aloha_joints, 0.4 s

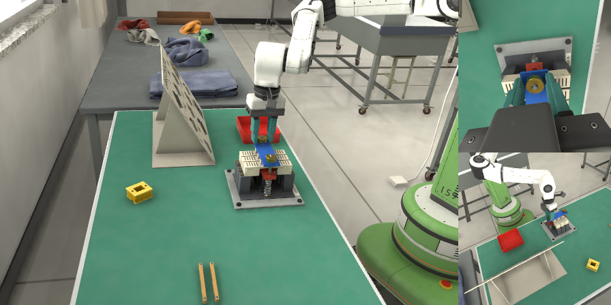R joints 64 83 -108 107 77 -75 154, 815 -157 137, 0 0 -100, -95 30 0, 35. Torso joints 513. Base. Camera 1409 638 639, -46 -74 -49, -86 50 4
[1.116, 1.441, -1.892, 1.870, 1.340, -1.308, 2.682, 0.37, 0.513, 0.000, 0.000, 0.000]

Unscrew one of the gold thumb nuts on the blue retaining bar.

[1.116, 1.441, -1.893, 1.870, 1.340, -1.307, 2.680, 0.00, 0.513, 0.000, 0.000, 0.000]
